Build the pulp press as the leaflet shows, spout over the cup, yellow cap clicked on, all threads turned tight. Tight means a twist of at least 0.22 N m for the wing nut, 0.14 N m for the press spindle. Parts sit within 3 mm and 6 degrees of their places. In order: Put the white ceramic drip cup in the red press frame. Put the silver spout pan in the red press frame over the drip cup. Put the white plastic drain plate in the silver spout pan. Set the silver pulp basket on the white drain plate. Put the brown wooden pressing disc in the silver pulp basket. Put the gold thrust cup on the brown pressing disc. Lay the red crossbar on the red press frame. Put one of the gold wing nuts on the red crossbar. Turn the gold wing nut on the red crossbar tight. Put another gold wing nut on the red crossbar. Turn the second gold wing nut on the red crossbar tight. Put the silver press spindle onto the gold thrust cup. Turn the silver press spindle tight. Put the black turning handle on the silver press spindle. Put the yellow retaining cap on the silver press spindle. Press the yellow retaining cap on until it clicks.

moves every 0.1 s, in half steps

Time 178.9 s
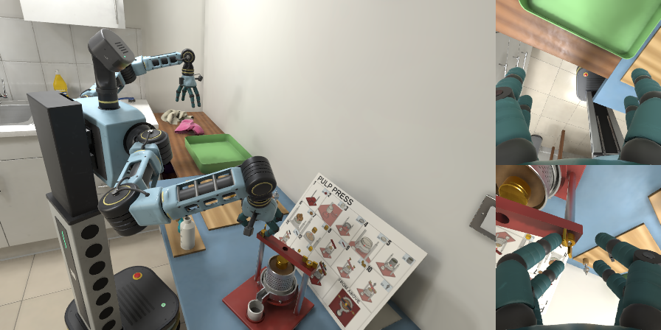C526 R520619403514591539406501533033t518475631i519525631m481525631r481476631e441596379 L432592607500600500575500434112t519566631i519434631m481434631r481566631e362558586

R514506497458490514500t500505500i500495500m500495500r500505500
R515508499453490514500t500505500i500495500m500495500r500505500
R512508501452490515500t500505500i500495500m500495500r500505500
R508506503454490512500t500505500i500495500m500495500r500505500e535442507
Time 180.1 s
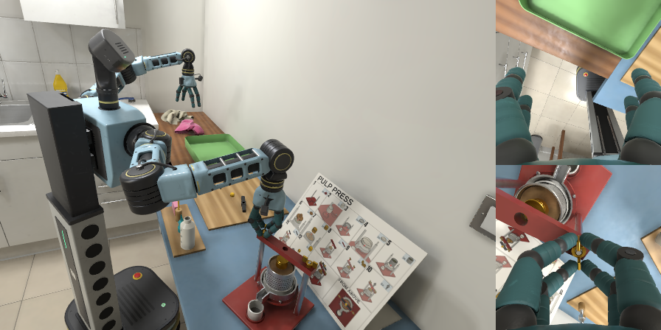C526 R523621402500600500403500524001t518492632i519509632m481510632r481492632e451582381 L432592607500600500575500434112t519566631i519434631m481434631r481566631e362559586

Rt500506497i500493497m500492497r500507497
Rt500515492i500480489m500479489r500519489
Rt500522488i500470480m500469481r500529480
Rt500523486i500469478m500468478r500531478
Rt500522487r500530479
hold
Rm500469479
R498498501500504500500
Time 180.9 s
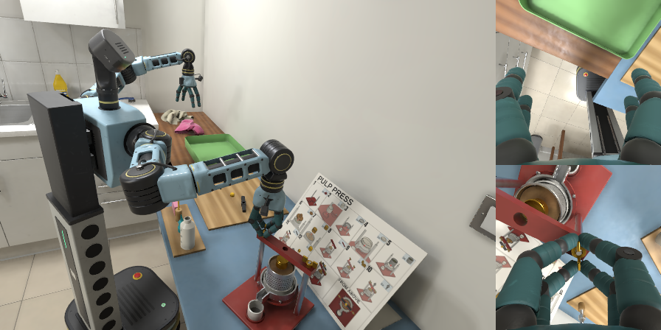C526 R523622402500600500403500524000t518494630i519507631m481508631r481494631e451582381 L432592607500600500575500434112t519566631i519434631m481434631r481566631e361559586

R497498499500524500500
R497498499500546500500
R496498500499566498500
R496498500499574498500e500498500
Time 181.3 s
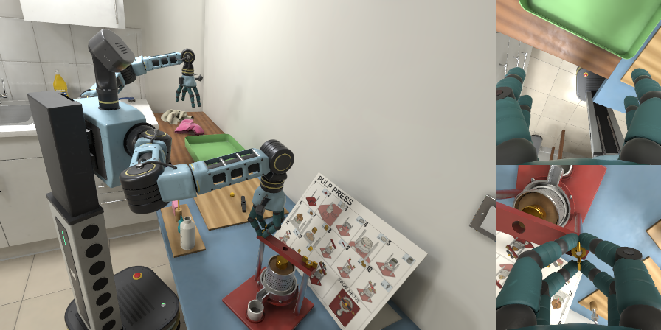C526 R523622402500600500409500541000t518494630i519507631m481508631r481494631e451581381 L432592607500600500575500434112t519566631i519434631m481434631r481566631e361559586

R496498500499572498500
R498498501500564500500
R498498501500558500500
R498498501500554500500
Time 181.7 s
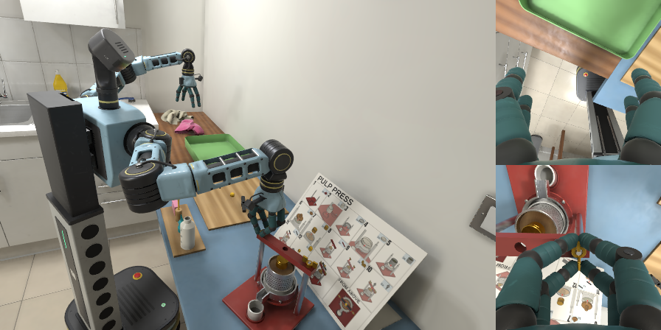C526 R523622402500600499429501571000t518494630i519507631m481508631r481494631e451581381 L432592607500600500575500434112t519566631i519434631m481434631r481566631e361558586

R498498501500552500500
R498498501500552500500
R498498501500552500500e500500500
R498498501500552500500
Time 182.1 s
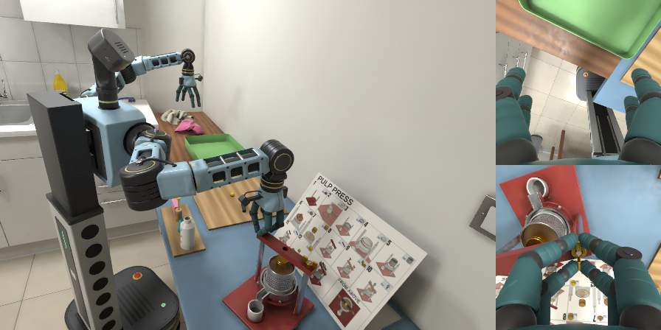C526 R523622402500600499452501588000t518493631i519507631m481508631r481494630e451580381 L432592607500600500575500434112t519566631i519434631m481434631r481566631e362558586

R498498501500552500500
R498498501500552500500
R498498501500552500500
R498498501499552498500
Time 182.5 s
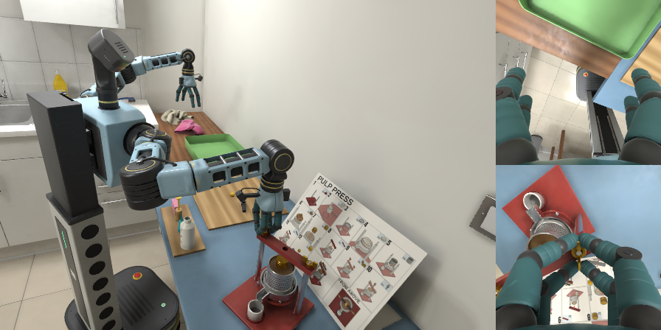C526 R523622402500600499478501597000t518493631i519507631m481508631r481494630e451579381 L432592607500600500575500434112t519566631i519434631m481434631r481566631e362558586

R496498502499552498500e500500500
R496498502500552500500
R498498501500552500500
R498498501500552500500
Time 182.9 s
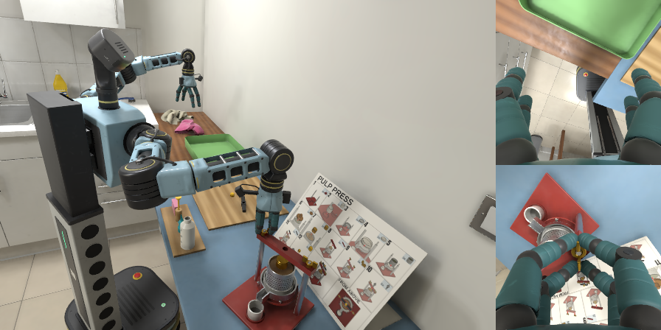C526 R523622402500600499501501600000t518493631i519507630m481508631r481494630e451579381 L432592607500600500575500434112t519566631i519434631m481434631r481566631e362558586

R498498501500544500500
R497498499500498500500
hold
hold
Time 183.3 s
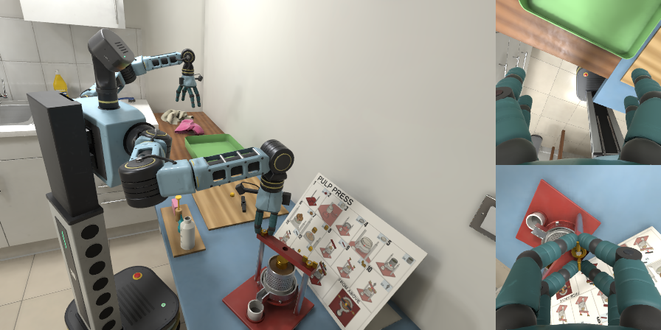C526 R523622402500600499514501599000t518493630i519507630m481508631r481494630e451578381 L432592607500600500575500434112t519566631i519434631m481434631r481566631e362558586

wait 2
Rt500519490i500472481m500472482r500528481
Rt500509496i500486493m500486493r500514493
Rt500499500i500501500m500501500r500499500
Rt500497500i500502500m500503500r500497500
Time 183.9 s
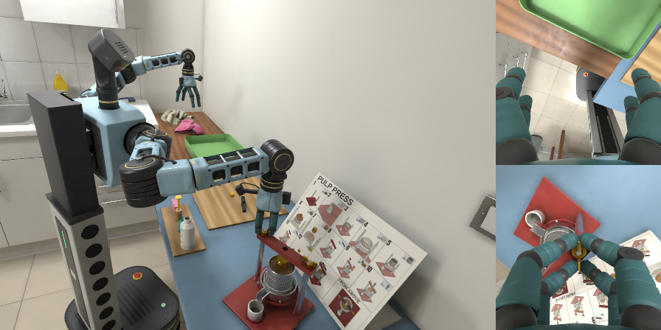C526 R523622402500600499511501599001t518492631i519509631m481509631r481492631e451578381 L432592607500600500575500434112t519566631i519434631m481434631r481566631e361558586

Rt500496500i500504500m500504500r500496500
Rt500487500i500513500m500513500r500487500
Rt500485500i500515500m500514500r500484500
Ri500511500m500511500r500488500
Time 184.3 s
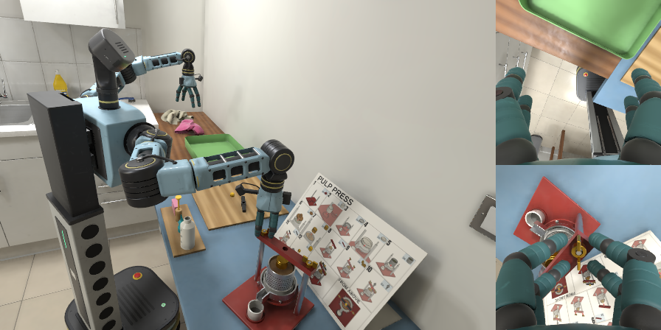C526 R523622402500600499510501599021t519481631i519519631m481519631r481482631e451578381 L432592607500600500575500434112t519566631i519434631m481434631r481566631e361558586

R496498502t500495500i500505500m500505500
hold
hold
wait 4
R497480504500498500500
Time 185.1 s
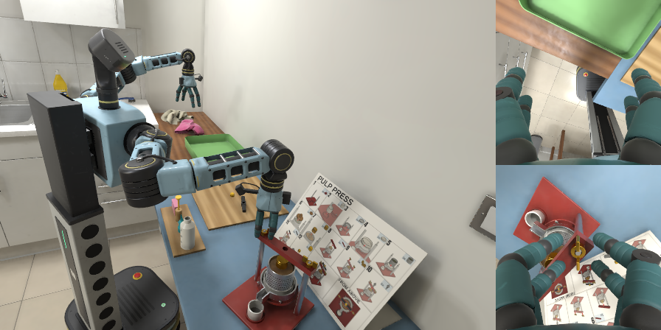C526 R523622403500600499510501599031t519476631i519524631m481524631r481476631e451578381 L432592607500600500575500434112t519566631i519434631m481434631r481566631e361558586

R499456512500492500500
R509444549500468500500e532482511
R521448595500438500500e561490519
R530466640500410500500e588504528
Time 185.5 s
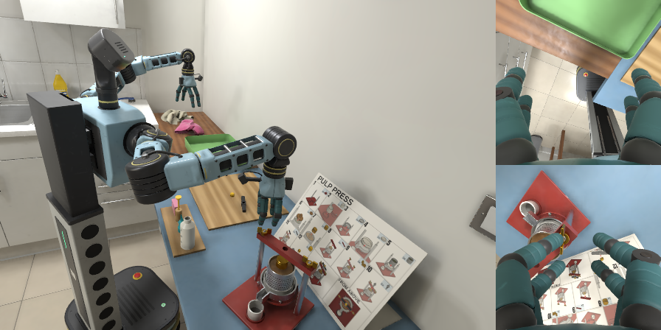C526 R525614411500600499492501600031t519476631i519524631m481524631r481476631e455576382 L432592607500600500575500434112t519566631i519434631m481434631r481566631e361558586

R535482664502392499500
R538494674502386499500
R537498676502382499500
R538500678503382501500
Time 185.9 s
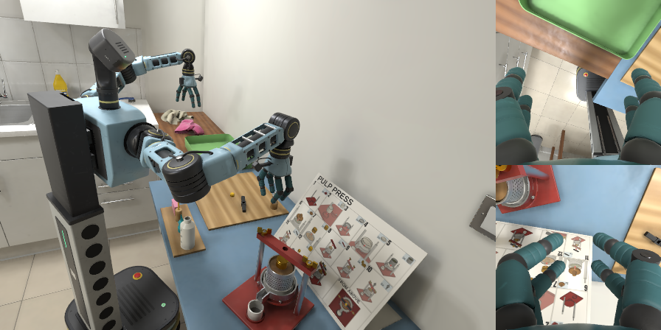C526 R531613437500600499437501577031t519476631i519524631m481524631r481476631e472579390 L432592607500600500575500434112t519566631i519434631m481434631r481566631e361558586

R536504679503380501500
R537512676503380501500
R535522673502380499500
R535534664502378499500
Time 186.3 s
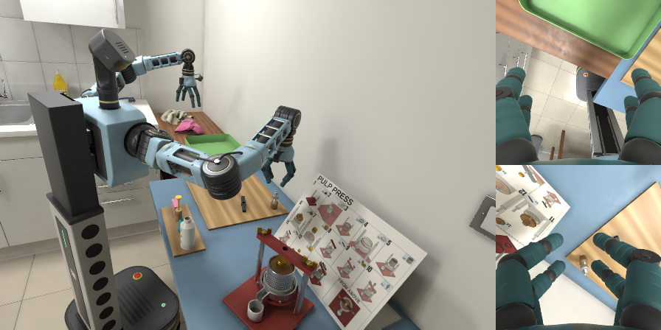C526 R537615464499600499403500524031t519476631i519524631m481524631r481476631e491585406 L432592607500600500575500434112t519566631i519434631m481434631r481566631e361558586

R531546657502378499500e574542622
R530562644502378499500
R527574634504378498500
R526588623503380496500
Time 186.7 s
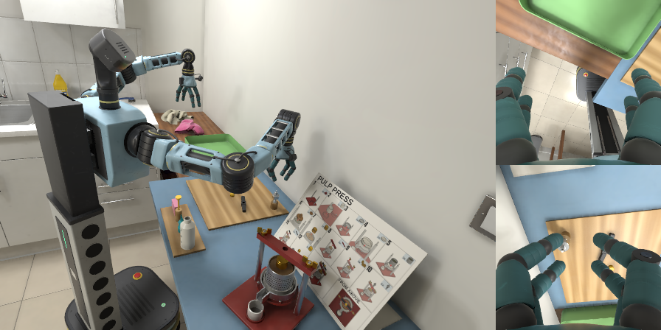C526 R542624486499600500408499460031t519476631i519524631m481524631r481476631e501592424 L432592607500600500575500434112t519566631i519434631m481434631r481566631e361558586

R523598614503384496500
R518598589503406496500
R513592561501436497500
R505568533501464497500
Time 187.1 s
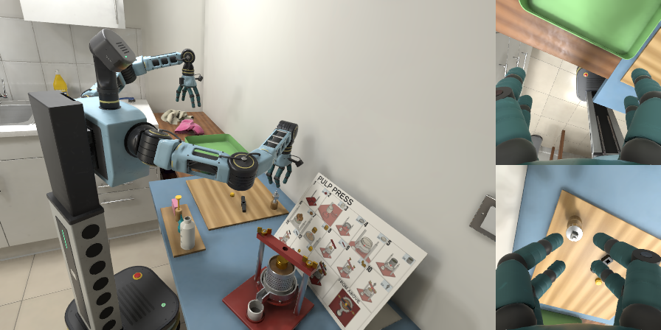C526 R545639500499600500437499422031t519476631i519524631m481524631r481476631e504597437 L432592607500600500575500434112t519566631i519434631m481434631r481566631e361558586

R502540513
hold
hold
hold
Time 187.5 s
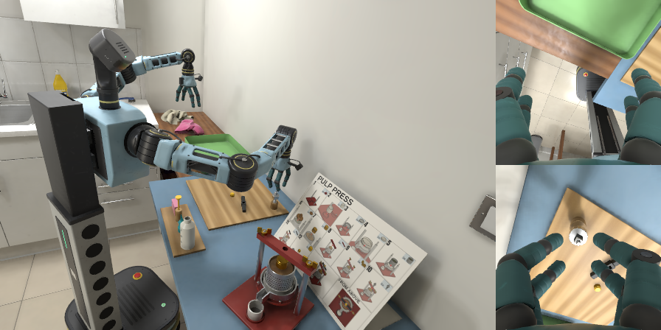C526 R545643501500600500441500419031t519476631i519524631m481524631r481476631e504598438 L432592607500600500575500434112t519566631i519434631m481434631r481566631e361558586

hold
hold
R497516499t500502500i500498500m500498500r500502500
R497532499t500505500i500495500m500495500r500505500
R497548499
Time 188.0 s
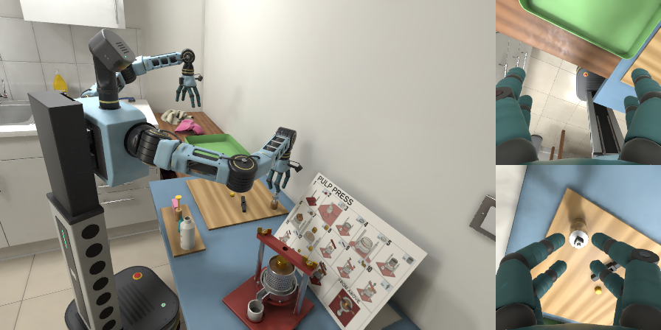C526 R545645501500600500441500419027t519478631i519522631m481522631r481478631e503599438 L432592607500600500575500434112t519566631i519434631m481434631r481566631e361558586

R497554499t500504500i500495500m500495500r500505500
R496556500t500504500i500495500m500495500r500505500
R496552500t500504500i500495500m500495500r500505500
R496538500t500504500i500495500m500495500r500505500
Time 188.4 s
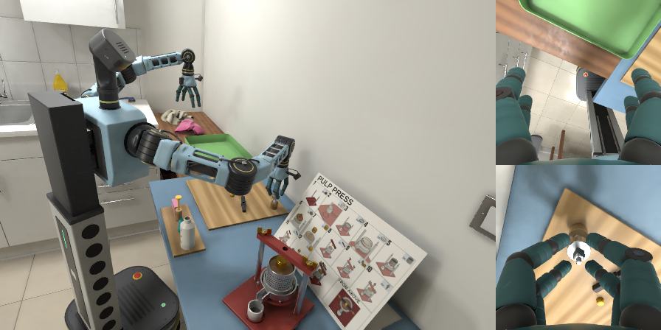C526 R545654501500600500441500419015t519484631i519515631m481515631r481484631e503601437 L432592607500600500575500434112t519566631i519434631m481434631r481566631e361558586

Rt500504500i500495500m500495500r500505500
Rt500504500i500495500m500495500r500505500
R497500499t500504500i500495500m500495500r500505500
Rt500502500i500501500m500495500r500505500
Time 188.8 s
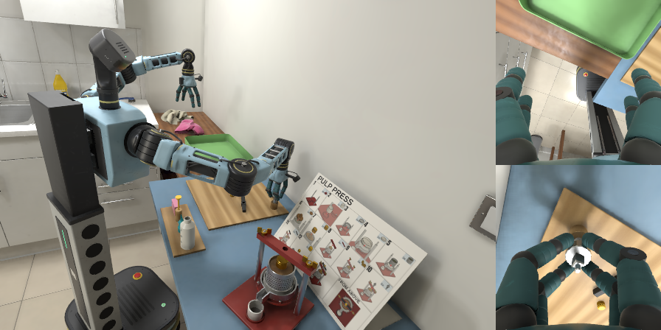C526 R545656501500600500441500419007t519488631i519512631m481511631r481489631e503602437 L432592607500600500575500434112t519566631i519434631m481434631r481566631e361558586

Rt500499500i500501500m500495500r500499500
Rm500494500r500499500
Rt500503499i500494498m500495498r500506498
Rt500509497i500487495m500488494r500514495
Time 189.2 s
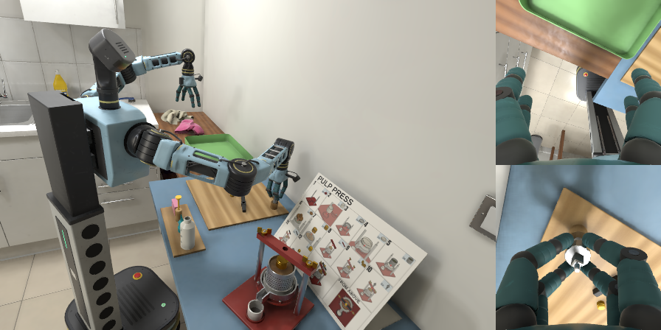C526 R545656501500600500441500419007t519488631i519511631m481508632r481490631e503602437 L432592607500600500575500434112t519566631i519434631m481434631r481566631e361558586

Rt500513495i500480491m500482490r500520491
Rt500511495i500483492m500485491r500516492
Rt499507497i500487494m500489494r500511494
R497492499t499507497m500488494r500512494
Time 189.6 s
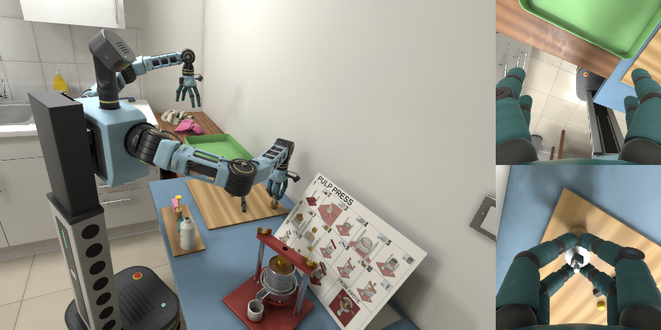C526 R545656501500600500441500419001t519491630i519509630m481506630r481493630e503602437 L432592607500600500575500434112t519566631i519434631m481434631r481566631e361558586

R497468499
R496438497500498500500
R496398484500490500500
R496368464500478500500t499508497i500486494m500487494r500513494
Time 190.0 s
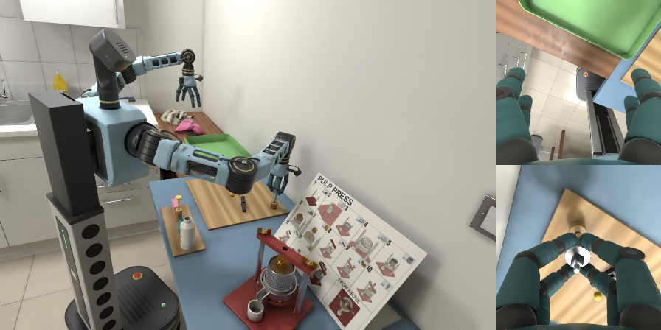C526 R545647500500600500443500418001t519491630i519509630m481506630r481493630e503600437 L432592607500600500575500434112t519566631i519434631m481434631r481566631e361558586

R493360428500458500500i500485493m500485493r500515493
R489368394500438500500t499510495i500483491m500484491r500517491
R485384367500422500500t499511495i500482491m500483491r500518491
R483396350500412500500
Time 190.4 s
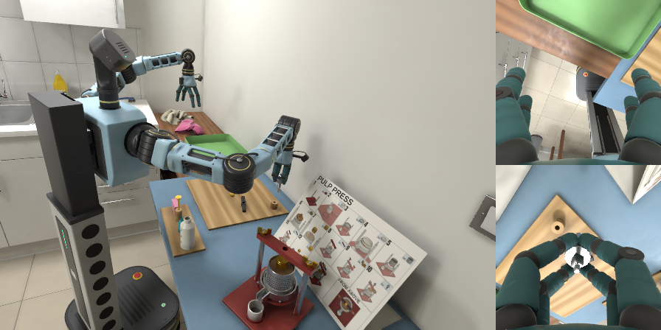C526 R544627485501600501471501404000t519492630i519508630m481506630r481493630e501593426 L432592607500600500575500434112t519566631i519434631m481434631r481566631e361558586

R484404343498408501500
R484410338498406501500
R483418336498406501500
R481426333499408503500
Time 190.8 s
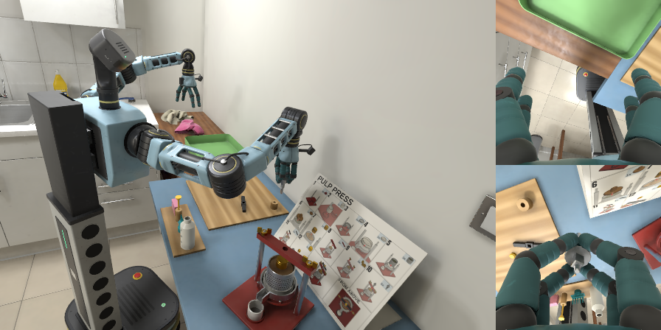C526 R543615464501600501514501401000t519493629i519508630m481506630r481493630e494587410 L432592607500600500575500434112t519566631i519434631m481434631r481566631e361558586

R481436328498410501500
R480446322498412501500
R481460319498416501500e417456428
R479470318498418501500e409442434
